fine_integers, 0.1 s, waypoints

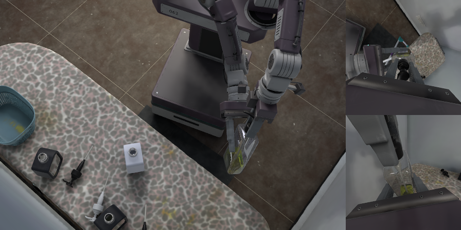R 556 266 875, 88 39 -27, 44 -88 17, 51. L 523 268 966, 31 -4 -95, 92 25 29, 32. Camera 1037 195 2107, -38 -12 -92, -36 93 2
55647,26621,87535,-22881,-7093,-18033,5099,52324,26800,96588,17562,22577,2396,3174

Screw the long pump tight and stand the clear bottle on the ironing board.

55707,26583,87603,-22982,-7030,-18058,4634,52297,26781,96575,22662,18155,3249,2587
